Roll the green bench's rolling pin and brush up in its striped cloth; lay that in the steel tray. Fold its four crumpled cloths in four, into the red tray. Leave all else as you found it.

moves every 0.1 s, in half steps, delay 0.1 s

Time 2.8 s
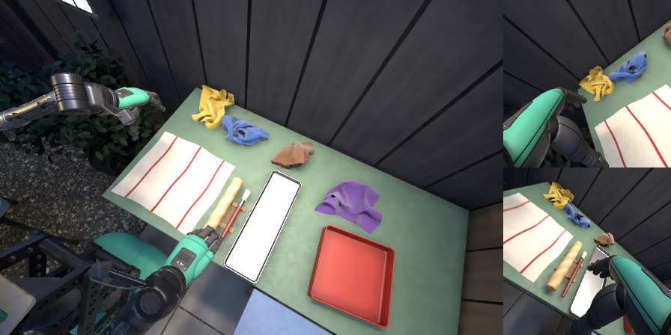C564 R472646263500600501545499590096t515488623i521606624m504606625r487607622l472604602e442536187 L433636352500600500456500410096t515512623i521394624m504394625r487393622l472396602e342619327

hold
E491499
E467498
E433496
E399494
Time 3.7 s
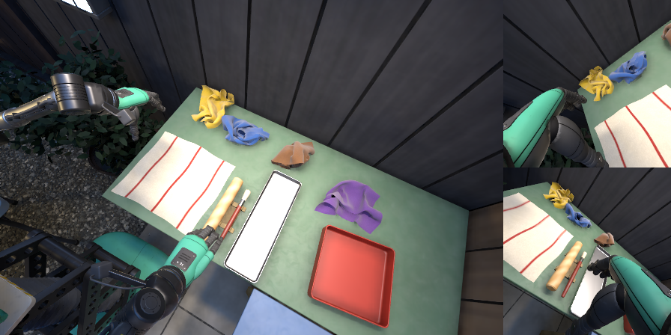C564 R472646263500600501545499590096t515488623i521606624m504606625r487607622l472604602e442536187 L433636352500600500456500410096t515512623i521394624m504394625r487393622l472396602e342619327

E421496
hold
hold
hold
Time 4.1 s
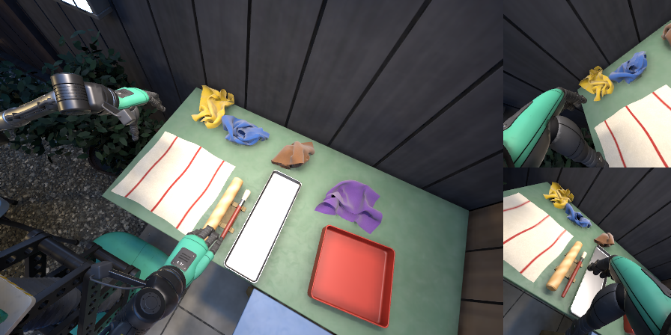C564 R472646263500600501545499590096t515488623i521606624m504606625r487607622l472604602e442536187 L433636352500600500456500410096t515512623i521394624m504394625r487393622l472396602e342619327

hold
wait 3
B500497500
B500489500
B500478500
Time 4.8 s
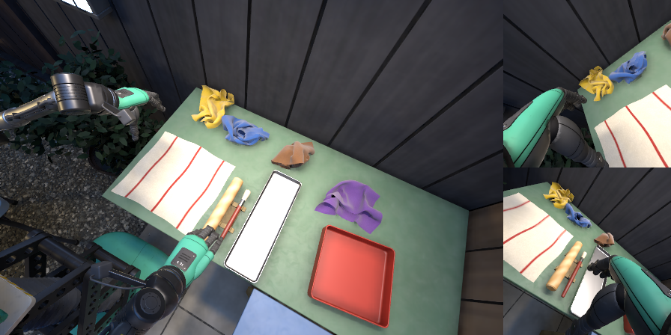C564 R473646263500600501545499590096t515488623i521606624m504606625r487607622l472604602e443536187 L433635352500600500456500410096t515512623i521394624m504394625r487393622l472396602e343619327

B500468500
R509504496 B500459500
B500453500
B500452500
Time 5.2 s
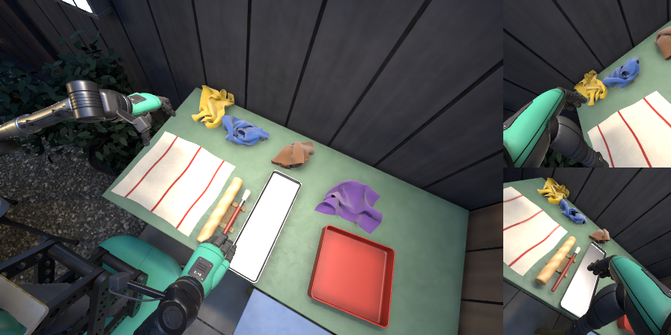C564 R483646258500600501545499590096t515488623i521606624m504606625r487607622l472604602e454537182 L444635346500600500456500410096t515512623i521394624m504394625r487393622l472396602e353619321

B500454500
L496498501 B500459500
B500467500
B500478500
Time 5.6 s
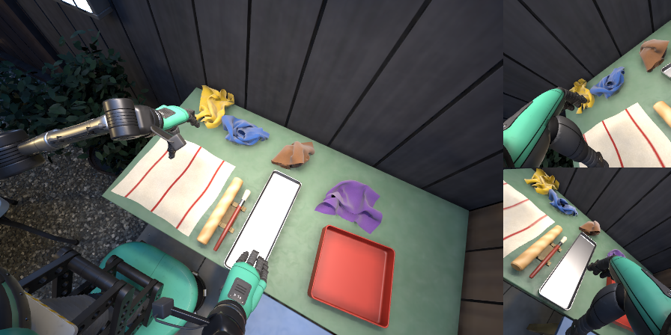C564 R501647249500600501545499590096t515488623i521606624m504606625r487607622l472604602e471536173 L461636337500600500456500410096t515512623i521394624m504394625r487393622l472396602e370619313

B500489500
hold
hold
hold
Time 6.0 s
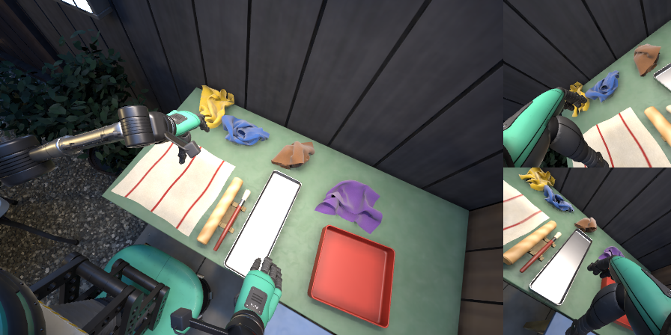C564 R506647246500600501545499590096t515488623i521606624m504606625r487607622l472604602e476536171 L467636335500600500456500410096t515512623i521394624m504394625r487393622l472396602e376619310

hold
hold
E505500
E524500
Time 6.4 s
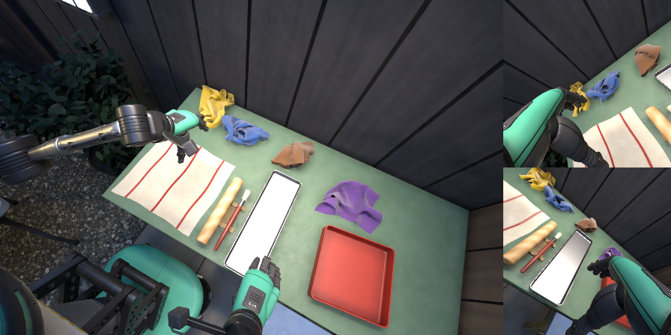C564 R506646246500600501545499590096t515488623i521606624m504606625r487607622l472604602e476536171 L466636335500600500456500410096t515512623i521394624m504394625r487393622l472396602e376619310

E555500
E590500
E620500
E642500
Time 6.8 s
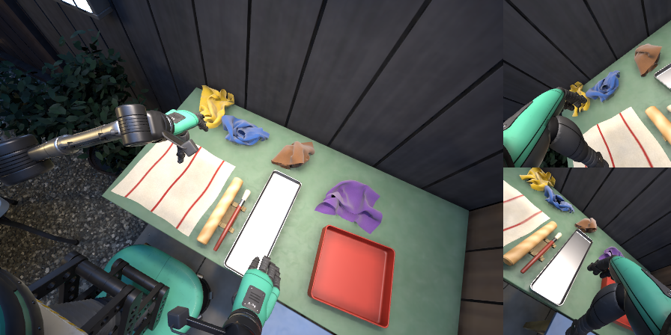C564 R506646247500600501545499590096t515488623i521606624m504606625r487607622l472604602e476536171 L466635335500600500456500410096t515512623i521394624m504394625r487393622l472396602e376619310

E653500
E653500
E640500
E615500
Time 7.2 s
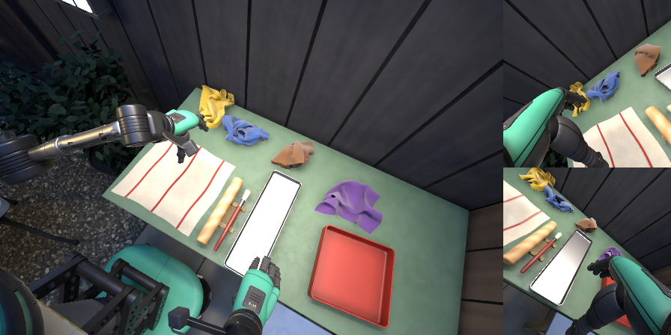C564 R506646247500600501545499590096t515488623i521606624m504606625r487607622l472604602e476536171 L466636335500600500456500410096t515512623i521394624m504394625r487393622l472396602e376619310

E582500
hold
hold
hold
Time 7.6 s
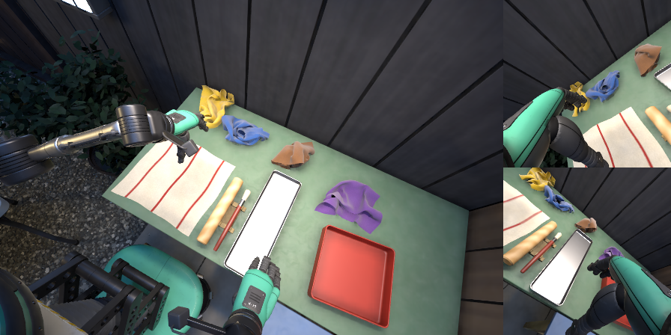C564 R506646247500600501545499590096t515488623i521606624m504606625r487607622l472604602e476536171 L466636335500600500456500410096t515512623i521394624m504394625r487393622l472396602e376619310

hold
hold
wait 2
R497502507500496500500t500504501i500496501m500496500r500496500l500497502 L492502506500504500500t500496501i500504501m500504500r500505500l500503502
R495506513500490500500t500510501i500490501m500490500r500490500l500493504 L482506510500510500500t500490501i500510501m500510500r500510500l500507504
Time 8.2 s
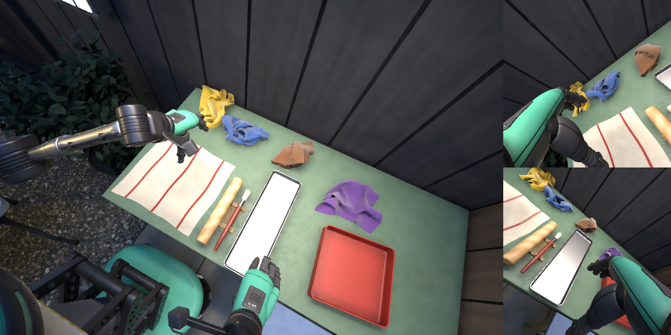C564 R506646247500600501545499590096t515488623i521606624m504606625r487607622l472604602e476536171 L466636335500600500456500410096t515512623i521394624m504394625r487393622l472396602e376619310

R489512522500482500500t500511501i500488501m500488500r500488500l500491504 L472512516500516500500t500489501i500512501m500512500r500512500l500509504
R486516529500476500500t500513500i500488500m500488500r500488500l501491504 L464514522500522500500t500487500i500512500m500512500r500512500l501509504
R483520536500470500500t500512500i500489500m500488500r500488500l501492503 L455518526500526500500t500488500i500511500m500512500r500512500l501508503
R482522541500466500500t500512500i500489500m500488500r500488500l500491502 L447522529500530500500t500488500i500511500m500512500r500512500l500509502
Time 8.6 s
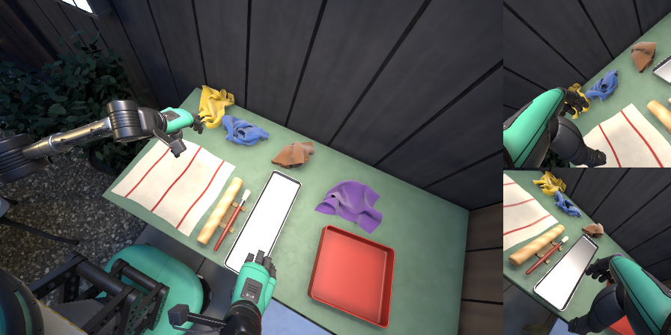C564 R504649251500600501534499594077t515501624i521592626m504593625r488594622l472595607e480538174 L461638338500600500446500416077t515499624i521408626m504407625r488406622l472405607e369622312

R479522543500464500500t500505500i500498500m500499500r500494500 L446522532500532500500t500489500i500511500m500512500r500511500l500509501
R480522542500464500500t501515499i500494500m500497500r500495500l500494500 L446522532498532501500t500492500i500503500m500501500r500505500l500506500
R482522544500464500500t500503500i500497500m500496500 L446522532497532499500t500501500i500501500m500501500l500502500
R482522544502464499500t500508499i500494499 L446522532499532498500t500501500i500501500m500501500r500502500l500503500
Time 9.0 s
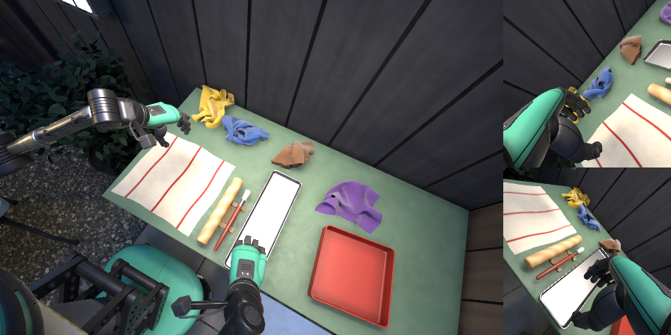C564 R500653259500600500509500600057t515513624i521584626m504586625r488583622l472585609e488540184 L450642344500600501429500430051t515486624i521420626m504420625r488420622l473416609e355626315

R480522542502464499500t499496500i500499500 L446522532500532500500t500490499i500508499m500506499
R480522542500466500500i500501500 L445522530500532500500t500498500i500502500m500502500
R480524542500466500500 L445522530498530501500t500494500i500503500m500502500l500501500
R480524542501466502500 L446522532498530501500t500503500i500498500
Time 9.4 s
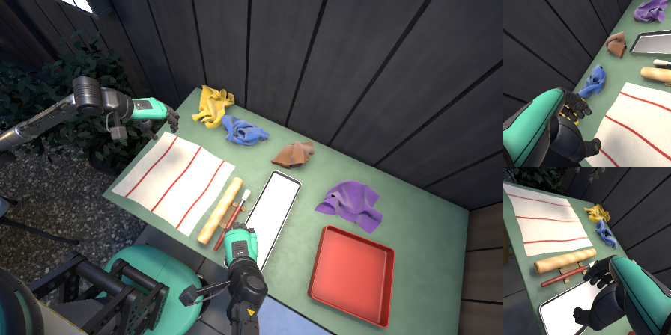C564 R496658268500600500484500599050t515515624i521580625m504581625r488581622l473583609e494542197 L439647351500600501415500448042t515481624i521425625m504422625r488422622l473419609e342628316

R480522542501464502500 L446522532500532500500
R482522544502464499500 L446522532500532500500
R482522544502466499500 L446522532498532501500
R480522542500466500500 L446522532497532499500
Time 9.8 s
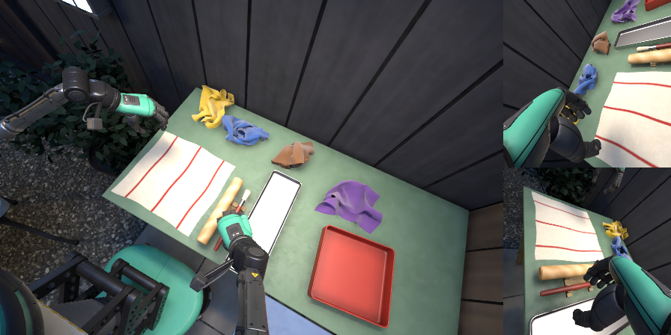C564 R492663278500600500459500591052t515514624i521581625m504580625r488581622l473583609e497546210 L428651357500600501405500468046t515483624i521423625m504423625r488422622l473420609e332628317

R480522542501464502500e507528556 L446522532499532498500
R480522542501464502500e509534549 L446522532500532500500
R480522542502466499500e509538545 L446522532500532500500
R482522544502466499500e504536548 L448520530500532500500
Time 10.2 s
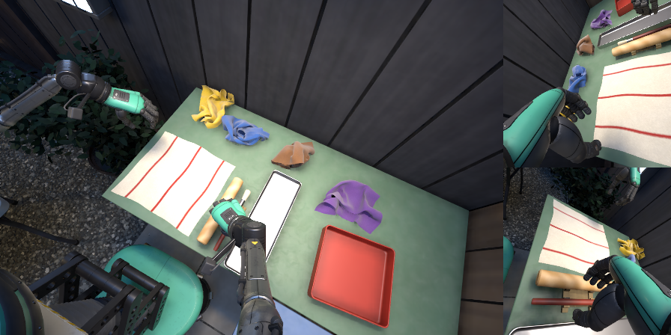C564 R488667285500600500440500580052t515514624i521581625m504580625r488581622l473583609e499552223 L418655363500600500401500488046t515484624i521423625m504423625r488422622l473420609e327627317

R480524542501466502500e503540547 L445522530500532500500
R480522542501466502500e501542545 L446520532500530500500
R483520538500468500500e501540538 L451520528500528500500
R485518535500472500500e500536532 L460516523500524500500
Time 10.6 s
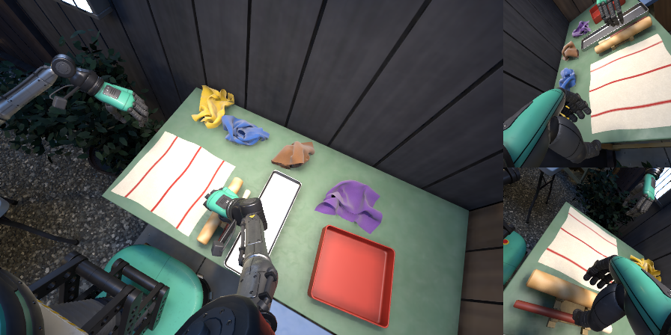C564 R484673295500600500420500560052t515514624i521581625m504580625r488581622l473583609e499560233 L406660371501600500401501514046t515484624i521423625m504423625r488422622l473420609e326625317

R488514525502478499500e501532523 L470512516501520502500
R491510516502486499500e500520514 L479508512499514503500
R496502508e502512506 L487502506
R497502502501498502500e501506502 L496502501500502500500
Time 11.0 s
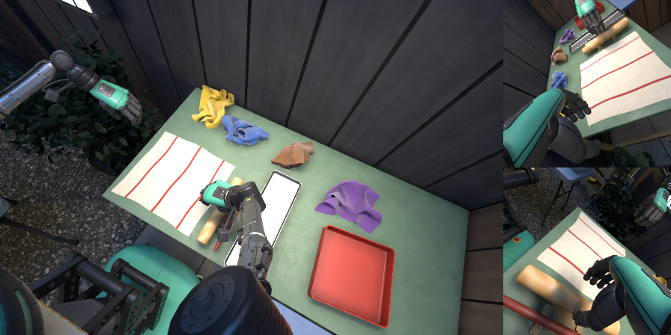C564 R482676301501600500411501546052t515514624i521581625m504580625r488581622l473583609e499566238 L399663375500600500404500528046t515484624i521423625m504423625r488422622l473420609e327623319

Re499502503
R500498500500500500500
hold
R502498499
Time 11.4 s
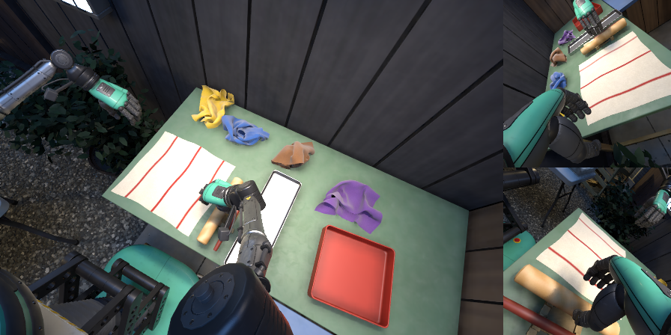C564 R481676302500600500411500545052t515514624i521581625m504580625r488581622l473583609e499566239 L399663375500600500404500529046t515484624i521423625m504423625r488422622l473420609e327623319

R503494498e504500492
R507486496e507498486
R511476495e509492477
R515470494e511494473
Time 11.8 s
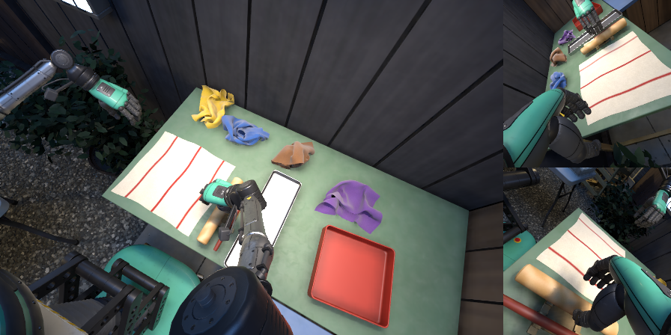C564 R482675301500600500411500545052t515514624i521581625m504580625r488581622l473583609e499566237 L399664375500600500404500529046t515484624i521423625m504423625r488422622l473420609e327623319

R517466493e512492468
R516468492e508490473
R514472493
R511482495
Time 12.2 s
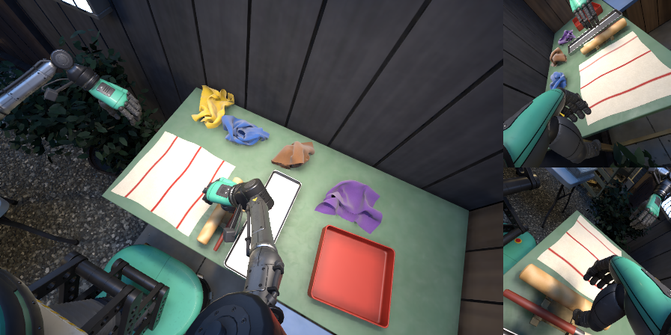C564 R485668300500600500411500545052t515514624i521581625m504580625r488581622l473583609e501564231 L399663375500600500404500529046t515484624i521423625m504423625r488422622l473420609e327623319

R506490498
hold
hold
hold
R502498499
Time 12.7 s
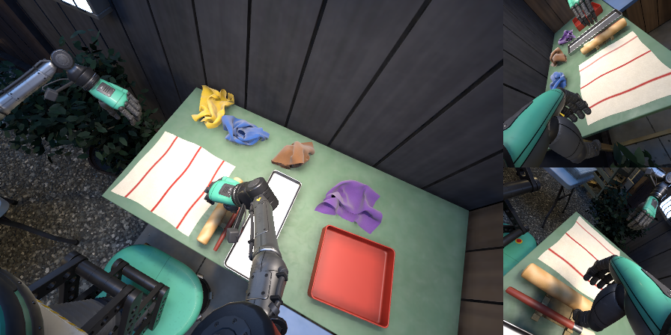C564 R487666299500600500411500545052t515514624i521581625m504580625r488581622l473583609e501563230 L399664375500600500404500529046t515484624i521423625m504423625r488422622l473420609e327623319

R511494498502504499500
R525488495503508498500
R537482490503510498500
R549478486505514497500
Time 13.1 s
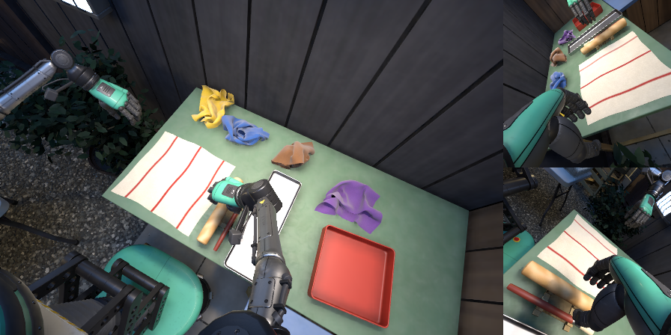C564 R490665298501600501412500548052t515514624i521581625m504580625r488581622l473583609e502562228 L399664375500600500404500529046t515484624i521423625m504423625r488422622l473420609e327623319

R558474482508518497500
R566470477509520496500
R570468472511522498500
R570468467512526499500
